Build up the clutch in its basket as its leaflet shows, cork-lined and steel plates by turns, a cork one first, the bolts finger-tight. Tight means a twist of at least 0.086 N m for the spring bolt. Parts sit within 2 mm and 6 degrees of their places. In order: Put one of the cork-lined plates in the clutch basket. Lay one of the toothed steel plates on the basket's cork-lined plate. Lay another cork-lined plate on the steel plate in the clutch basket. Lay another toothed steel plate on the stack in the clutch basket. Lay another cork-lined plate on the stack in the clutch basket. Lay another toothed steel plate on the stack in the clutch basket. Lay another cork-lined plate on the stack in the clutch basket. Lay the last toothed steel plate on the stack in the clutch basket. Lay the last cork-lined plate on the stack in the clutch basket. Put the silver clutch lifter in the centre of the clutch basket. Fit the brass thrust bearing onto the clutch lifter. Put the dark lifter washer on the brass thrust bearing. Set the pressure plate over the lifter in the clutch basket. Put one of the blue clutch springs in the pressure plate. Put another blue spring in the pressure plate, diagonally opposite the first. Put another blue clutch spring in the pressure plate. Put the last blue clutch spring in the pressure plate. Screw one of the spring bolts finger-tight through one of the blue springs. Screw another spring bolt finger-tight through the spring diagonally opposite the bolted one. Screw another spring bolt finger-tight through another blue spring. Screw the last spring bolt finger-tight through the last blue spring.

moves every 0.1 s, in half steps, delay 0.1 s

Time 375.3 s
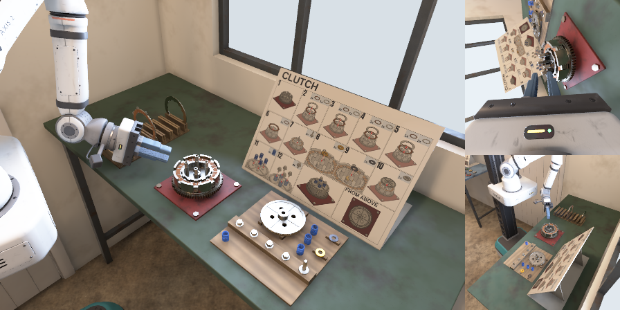C538 R462638428592540495461592508018e412523442

R496468573542560528500
R497480580543564517500
R496488582541566512500
R497492580542566510500
R497492580541564507500
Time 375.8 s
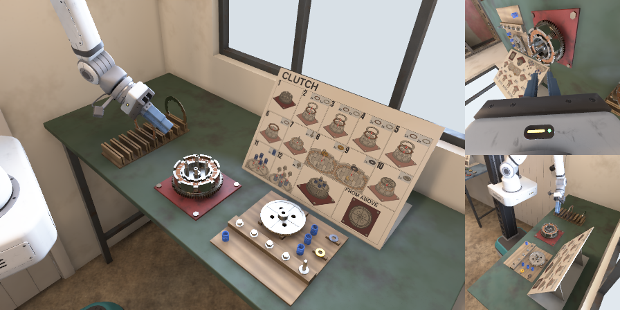C538 R461630442574563475456573553018e406505429

R497492580541564507500
R495490581541564507500
R496490583542566510500
R496490583540566509500
R497490586540564509500
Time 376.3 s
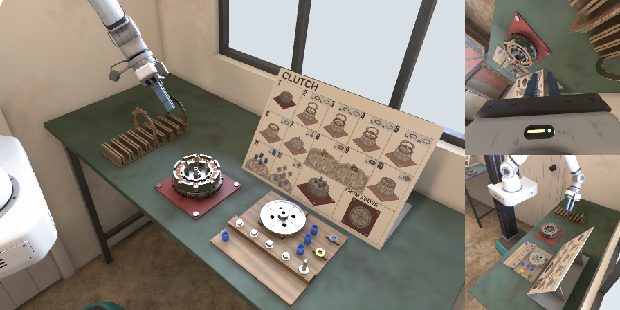C538 R460627465548580465500540591018e409508431

R494494587541564507500
R492494591542564508500
R485506596540562509500
R473524604536556507500
R468534591528544506500
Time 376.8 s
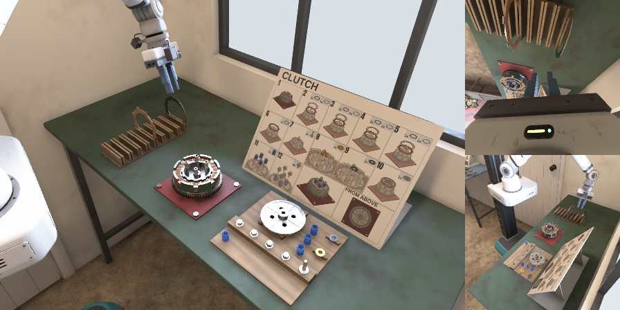C538 R458626488523594476550510586018e414514435

R471532564519528502500
R483522534511514500500
hold
hold
hold
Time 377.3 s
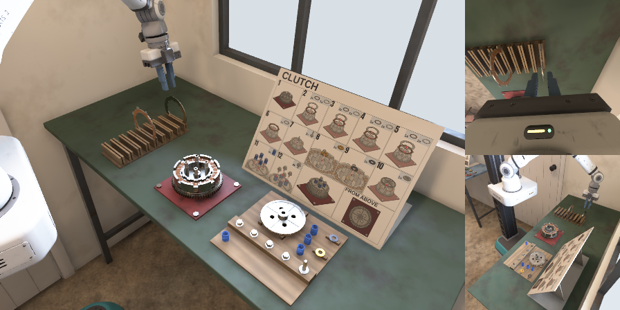C538 R452632503516598486569499573018e413522441

hold
hold
R501508498
R503518497
R505534494
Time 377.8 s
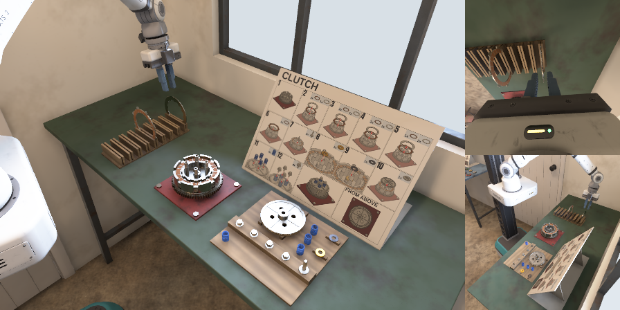C538 R453633503516598486568499573018e414522441

R508544493
R508540493
R505528494
hold
hold
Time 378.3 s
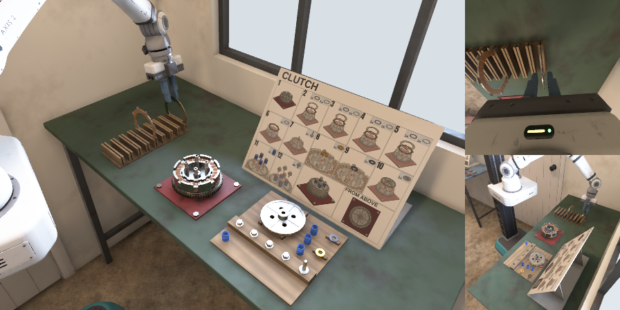C538 R454642501516598486569499573018e416526443

hold
R500500500500500500482
hold
hold
hold
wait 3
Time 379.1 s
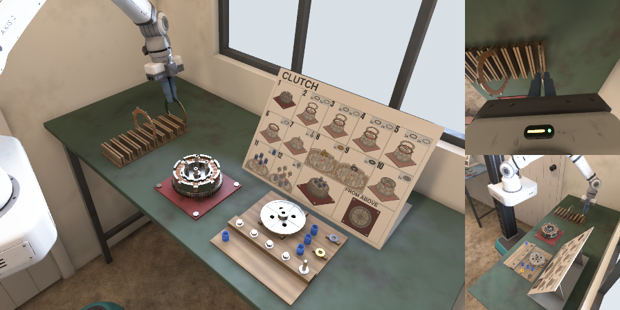C538 R454642501516598486569499573007e416526443

hold
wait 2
R500482500
R501460498
R504434495
R512422488
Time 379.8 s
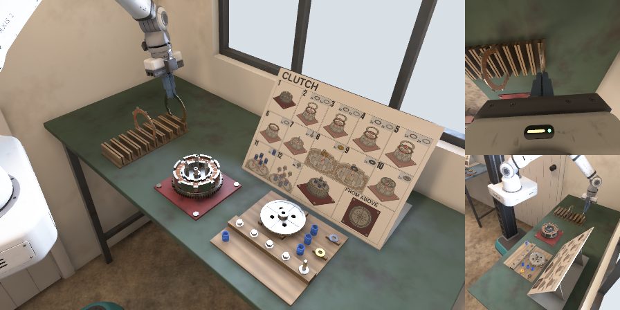C538 R454639501516598486568499573001e415524442

R532426468498498499500
R552440447496494500500
R563454427491482500500
R560462420483466499500
R539476428475450497500
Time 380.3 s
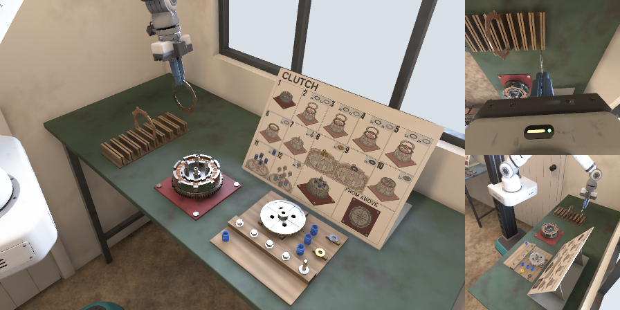C538 R464622491517597484564501577001e417513432

R517488442469438497500
R499498453467432496500
R490502458464432497500
R488504459464432497500
R488506459466432498500
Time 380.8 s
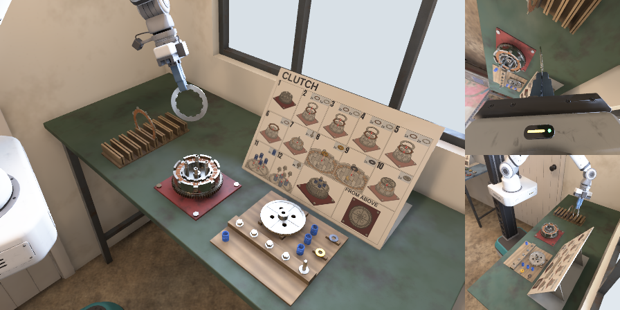C538 R468619476531591472518523596001e416508428

R488506458467432496500
R487504455467432496500
R487504455466432498500
R488504453466434498500
R489504451467434496500
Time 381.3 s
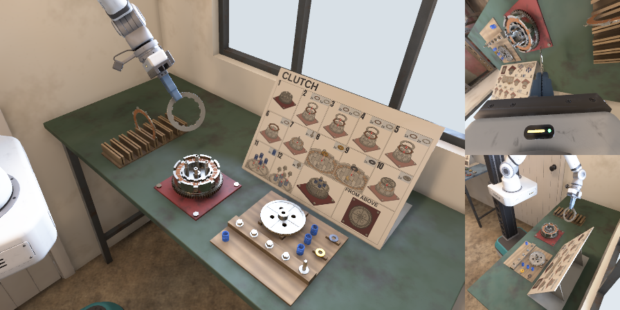C538 R465621466552581472464551578001e409504426

R490504449467434496500
R493508442465432491500
R498516431464434482500
R506532413465444465500
R515546404473454448500
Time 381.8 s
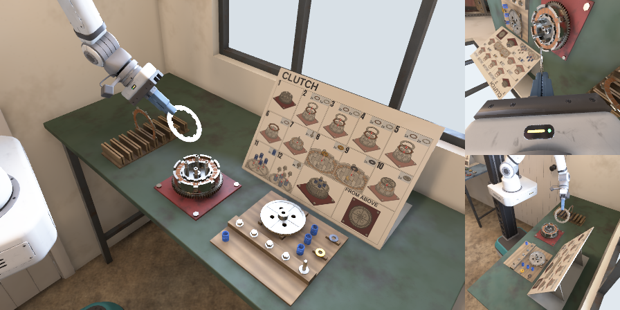C538 R463623451571569485436572528001e406499422

R521556409482464442500
R525556419489474440500
R522546435496484450500
R514532454499488462500
R508516473501494478500
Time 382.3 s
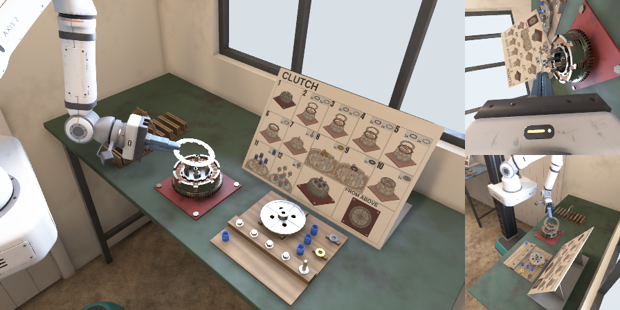C538 R468636430596528500472596501001e417528443

R504506486500498491500
hold
R500500500
hold
R500504500
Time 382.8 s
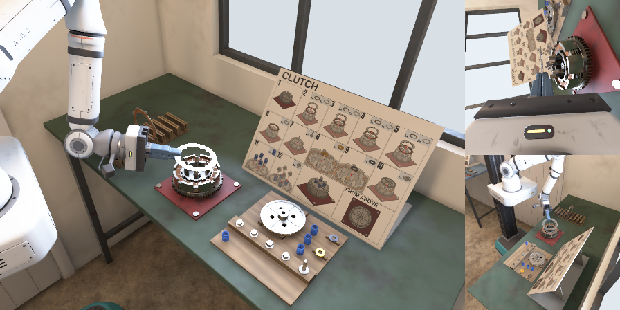C538 R469638426598519503481598500001e421537446

R500510500499500497500
R500522500
R499532502
R500534500
R498532499
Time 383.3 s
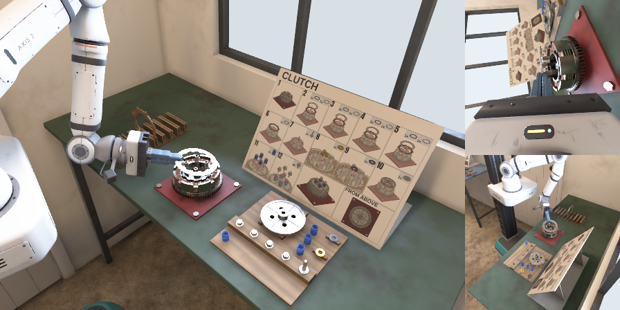C538 R469644426598518503482598500001e422543448

R498524499
R500516500501500498510
R500508500501500498508
hold
hold
